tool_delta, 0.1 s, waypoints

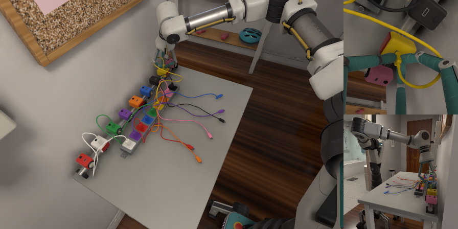R -69 587 777, -15 94 29, -87 -27 41, 1, tips 0 -13 196, 5 1 199, -2 1 199. Base. Camera 681, -3 79 62, 100 4 0

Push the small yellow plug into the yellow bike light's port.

R501499504500500500573t500537482i450472462m549472462 B500500500
